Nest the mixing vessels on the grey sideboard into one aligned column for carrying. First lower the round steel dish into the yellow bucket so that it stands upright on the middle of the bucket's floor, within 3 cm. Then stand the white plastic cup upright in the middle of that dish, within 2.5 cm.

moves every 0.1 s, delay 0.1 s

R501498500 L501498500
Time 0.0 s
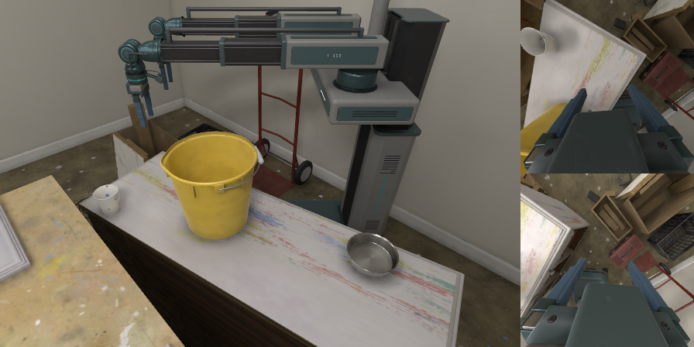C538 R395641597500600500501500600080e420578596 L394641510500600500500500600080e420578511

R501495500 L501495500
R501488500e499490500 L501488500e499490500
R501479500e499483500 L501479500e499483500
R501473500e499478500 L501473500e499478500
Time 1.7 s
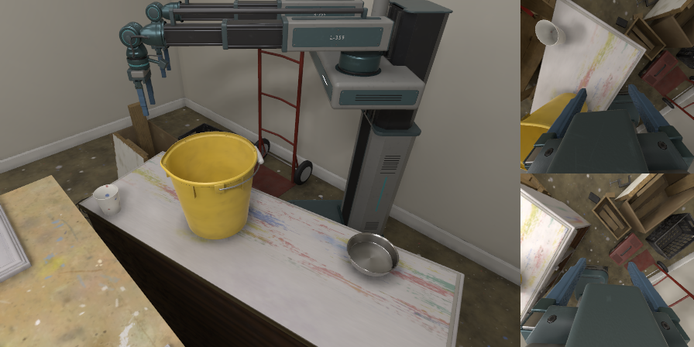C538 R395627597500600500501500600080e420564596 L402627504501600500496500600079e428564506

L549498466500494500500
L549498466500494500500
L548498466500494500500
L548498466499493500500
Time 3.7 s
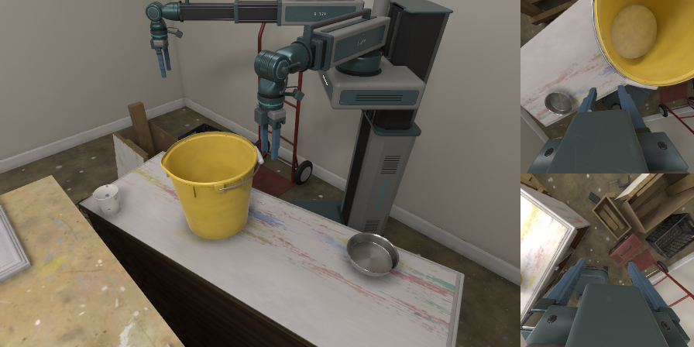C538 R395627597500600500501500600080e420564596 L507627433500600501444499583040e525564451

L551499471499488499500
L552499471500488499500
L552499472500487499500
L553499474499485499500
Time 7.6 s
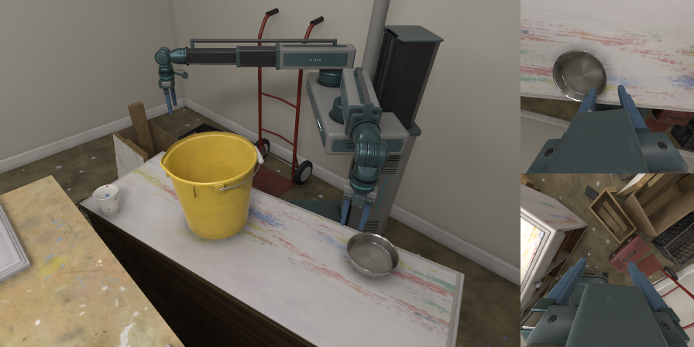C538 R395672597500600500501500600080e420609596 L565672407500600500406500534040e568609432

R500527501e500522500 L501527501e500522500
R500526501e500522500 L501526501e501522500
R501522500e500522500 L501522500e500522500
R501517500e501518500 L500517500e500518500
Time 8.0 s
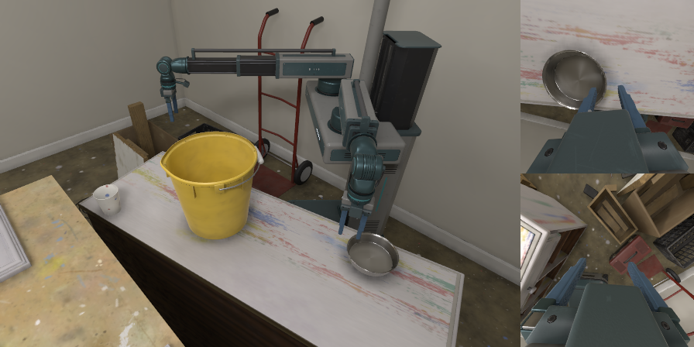C538 R395682597500600500501500600080e420619596 L565682407500600500406500534040e568619432

R501509500e500510500 L501509500e500510500
L501502501
hold
hold
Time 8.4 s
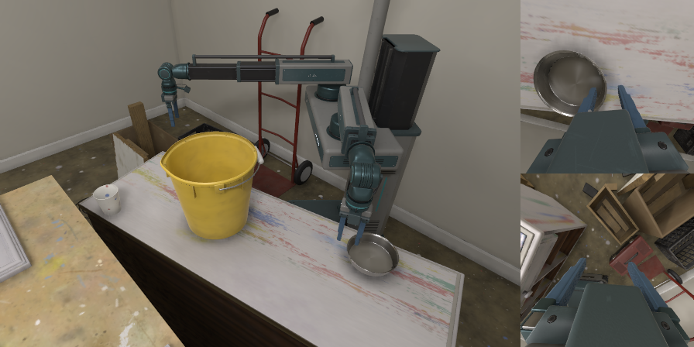C538 R395687597500600500501500600080e420624596 L565687407500600500406500534040e568624432

hold
R500500501
R500504501e500506500 L500504500e500506500
R501512501e500513500 L500512500e500513500
R501518500e501519500 L501518500e501519500
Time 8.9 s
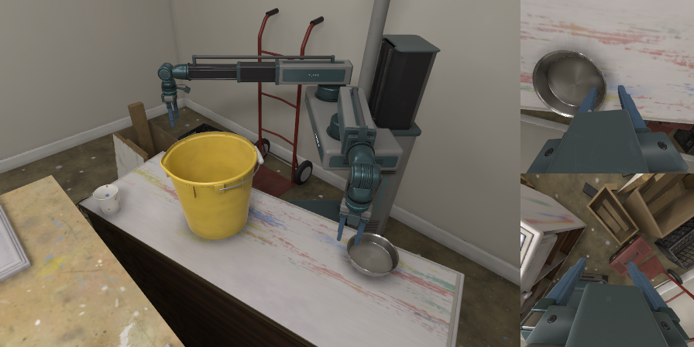C538 R395688597500600500501500600080e420625596 L564688407500600500406500534040e568625432

R501517500e500518500 L501517501e501518500
R500510500e500511500 L501510501e500511500
hold
hold
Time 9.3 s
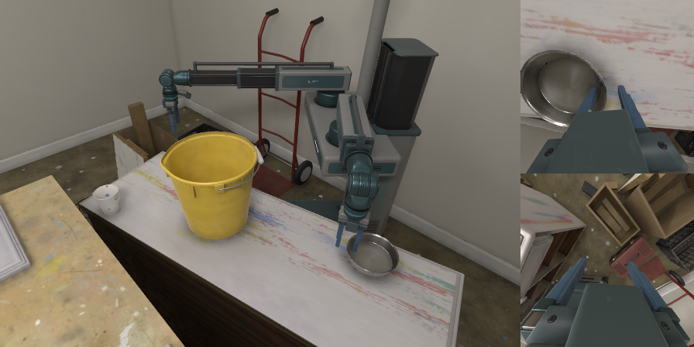C538 R395695597500600500501500600080e420632596 L565695407500600500406500534040e568632432

hold
hold
L502499497500500500484
L504499495500500500460
L503499496
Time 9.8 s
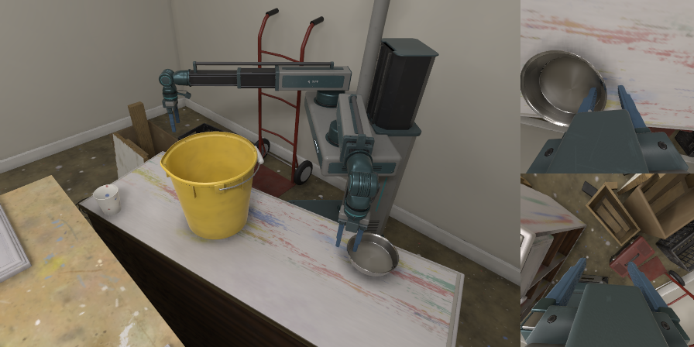C538 R395695597500600500501500600080e420632596 L565694406500600500406500534040e568632432

hold
hold
hold
hold
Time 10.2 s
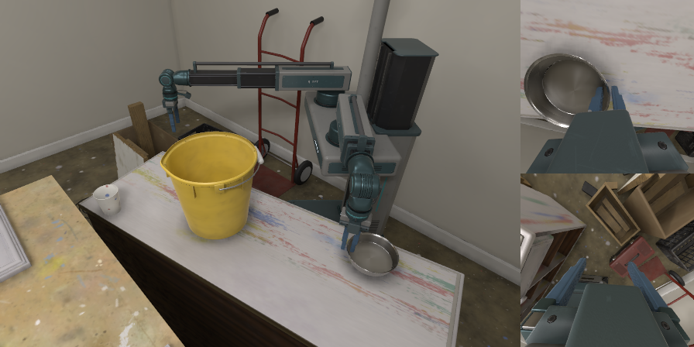C538 R395694597500600500501500600080e420632596 L565694405500600500406500534010e569632431

L500499502500499501500
hold
hold
R501498501 L500498502
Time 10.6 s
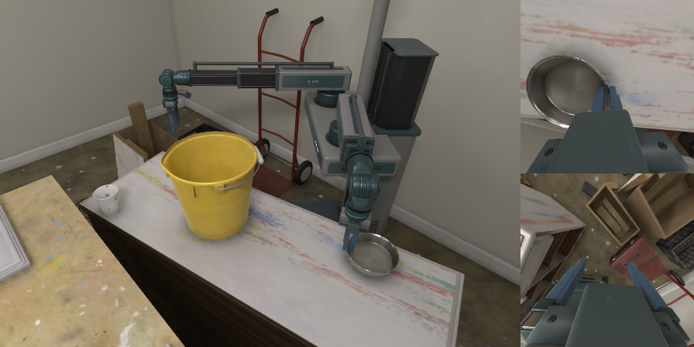C538 R395694597500600500501500600080e420632596 L565694405501600499406502535009e568632431

R501495501 L500496502
R501491500e500493500 L500492502e503493499
R501487500e500489500 L500487502e503489499
R500483500e500485500 L500484502e502485499
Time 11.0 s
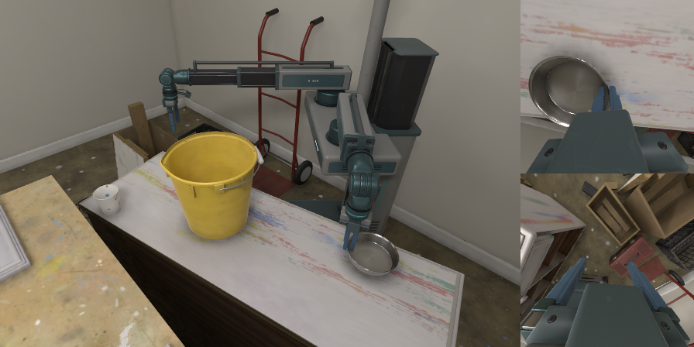C538 R395693597500600500501500600080e420630596 L566693405501600499406502535008e568630431

R500480501e500481500 L500480502e502481499
R501477501e500479500 L499477502e502479499
R501473501e501478500 L499473502e502478499
R500470500e500478500 L500470501e502478499
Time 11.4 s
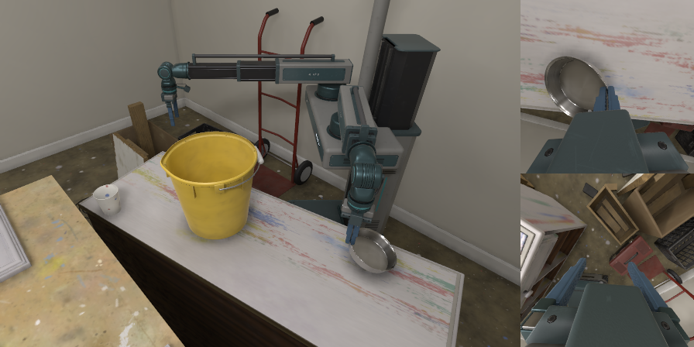C538 R395685597500600500501500600080e420622596 L565685405501600499406501534003e568622431

R500470500e500478500 L501470500e501478498
R501470500e500478500 L501469500e500478499
R501470501e501478500 L501469501e500478499
R501470501e500478500 L501469501e499478500
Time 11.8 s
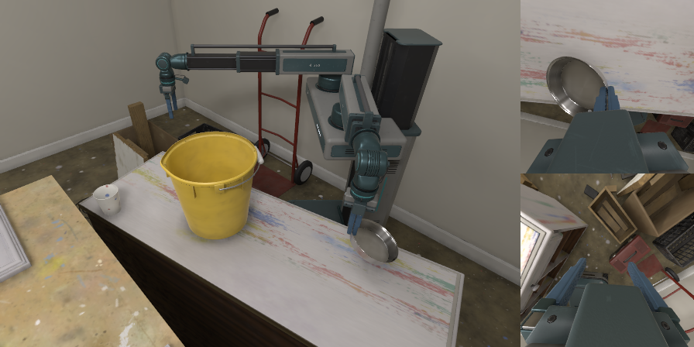C538 R395675597500600500501500600080e420612596 L565675405499600500406499534003e569612431

R501471501e500478500 L501470500e499478499
R501469501e500478500 L501468500500500499500e499478499
R500469501e500478500 L501468501e499478500
R500469501e500478500 L501468501e500478500
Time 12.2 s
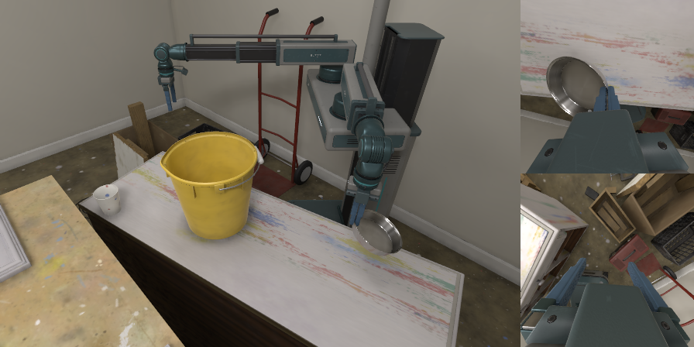C538 R395665597500600500501500600080e420602596 L565665405499600500406499534003e569602431

R501469500e500478500 L501468501e500478500
R501470500e501478500 L501470500e500478500
R501470500e500478500 L501470500e500478500
R501470501e500478500 L501469501e500478500
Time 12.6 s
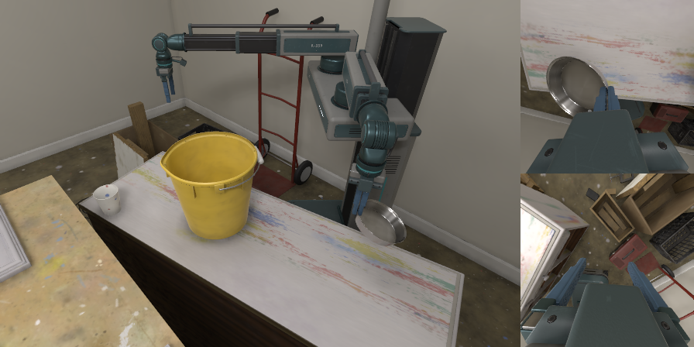C538 R395655597500600500501500600080e420592596 L565655405500600500406500534003e569592431

R501470501e500478500 L501469501e500478501
R501470501e500478500 L501469501e500478500
R501470501e500478500 L501470500e500478500
R501469501e500478500 L501468501e500478500
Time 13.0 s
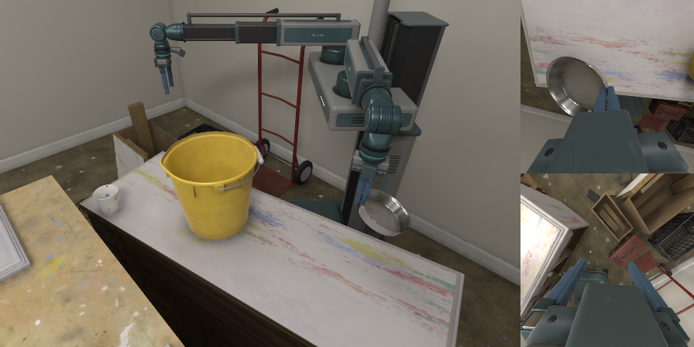C538 R395645597500600500501500600080e420582596 L565645405500600500406500534003e569582431

R500470501e500478500 L501469501e500478500
R500470501e500478500 L501469501e500478500
R501469501e500478500 L501468500e500478500
R501470500e501478500 L501469500e500478500
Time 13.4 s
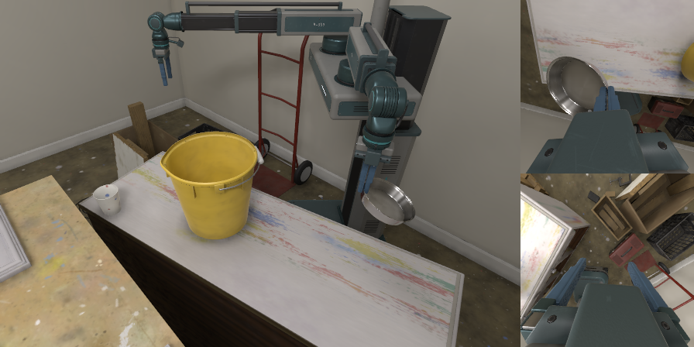C538 R395635597500600500501500600080e420572596 L565635405500600500406500534003e569572431

R501471500e500478500 L501470501e500478500
R501470501e500478500 L501469501e500478501
R501470501e500478500 L501469501e500478500
R501471501e500478500 L501470501e500478500
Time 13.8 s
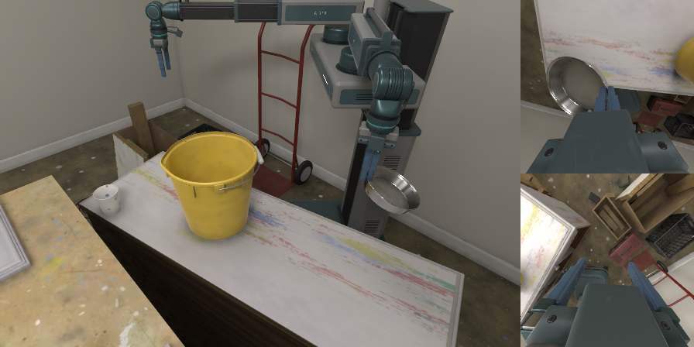C538 R395625597500600500501500600080e420562596 L565625405500600500406500534003e569562431

R501473501e500478500 L501472501e500478500
R501476501e500478500 L501475501e500478500
R501481501e500482500 L501480501e500482500
R501488501e500489500 L501487501e500489500
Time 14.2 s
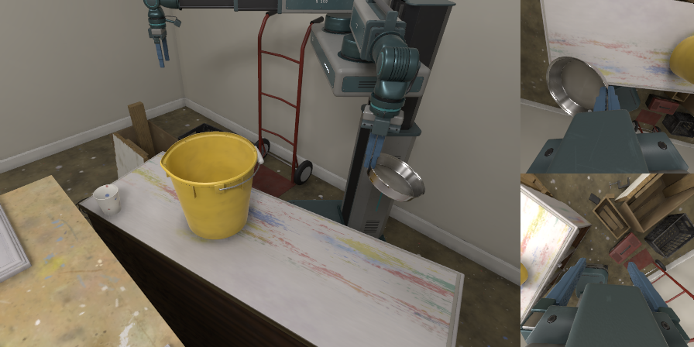C538 R395615597500600500501500600080e420552596 L565615405500600500406500534003e569552431

R500494500e500495500 L501493500e500495500
Re500499500 Le500499500
hold
L501499501
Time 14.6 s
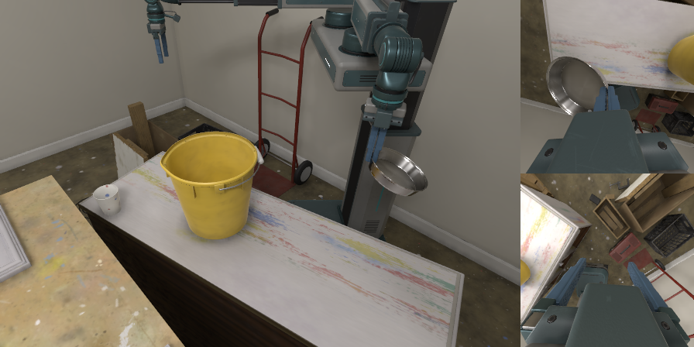C538 R395612597500600500501500600080e420549596 L565612405500600500406500534003e569549430

hold
hold
L489498504500495499500
L476498508500489499500
L461498512499483500500
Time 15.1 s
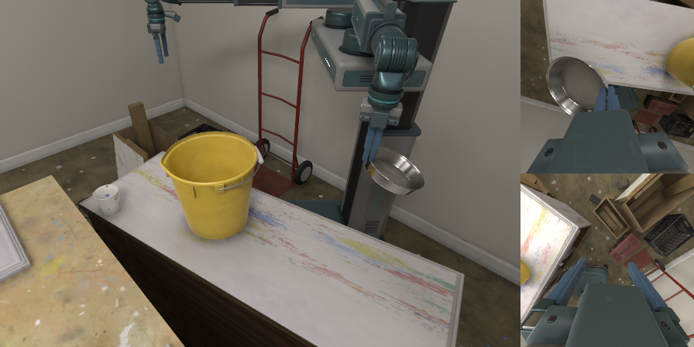C538 R395612597500600500501500600080e420549596 L562612406500600500404500529003e567549431

R501500501 L451498515499478500500
L446498517500476500500
L446498516500476501500
R501499501 L446498516500476501500
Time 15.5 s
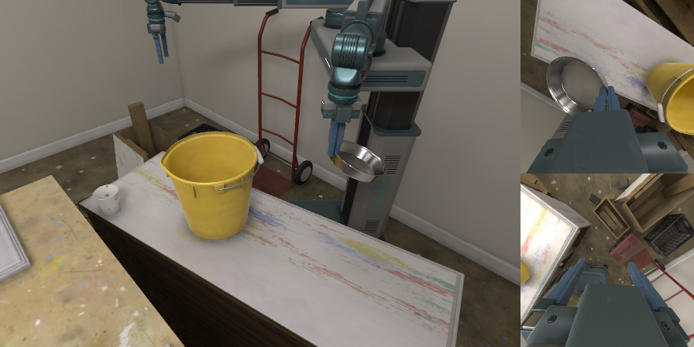C538 R395612597500600500501500600080e420549596 L540612412501600500400501497003e552549436

L446498516500476500500
L446498516500475500500
L446498516500475500500
L446498516500476501500
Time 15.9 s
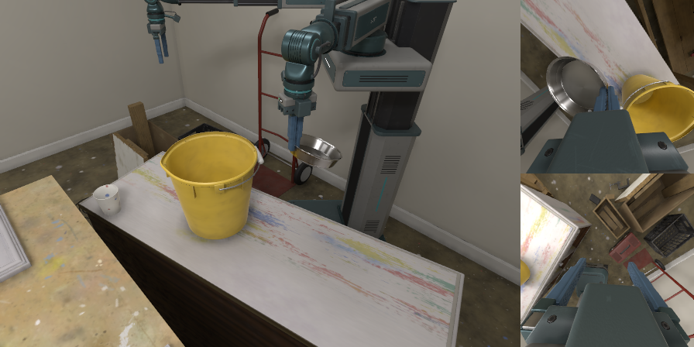C538 R395612597500600500501500600080e420549596 L517612419501600499408500461003e533549440

L445498516500476501500
L446498516501476500500
L446498516501476500500
L446498516501475500500
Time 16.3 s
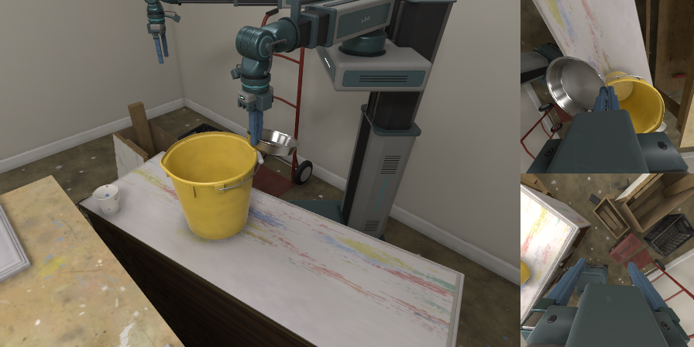C538 R395612597500600500501500600080e420549596 L492612425501600499428500431003e513549444

L447498516500476500500
L450498514500477500500
L454498513501479500500
L464498511501484501500
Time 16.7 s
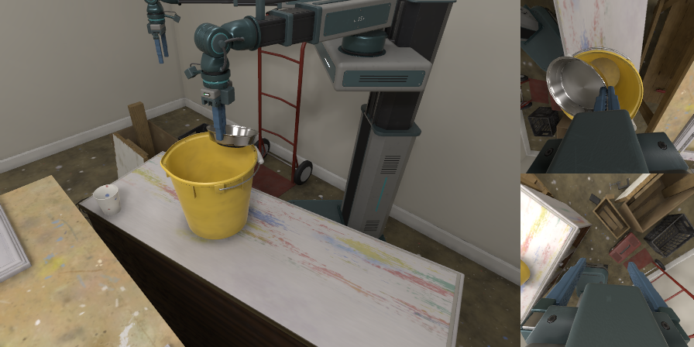C538 R395612597500600500501500600080e420549596 L470612432501600499457500410003e492549447

L475498508500488501500
L487498505500493500500
L494498503501497500500
L498498501
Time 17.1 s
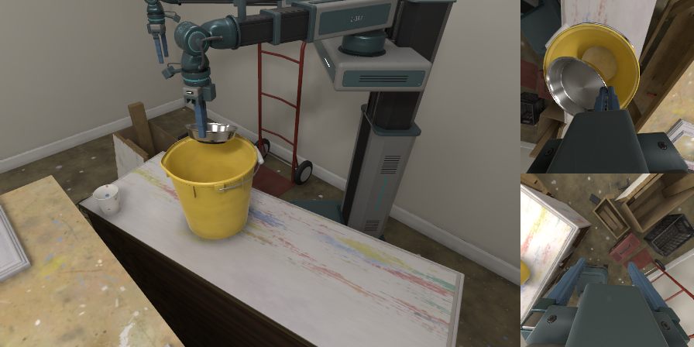C538 R395612597500600500501500600080e420549596 L459612434501600499471499404003e481549449

hold
hold
L502498501501500500500
hold
R501501501 L501500501
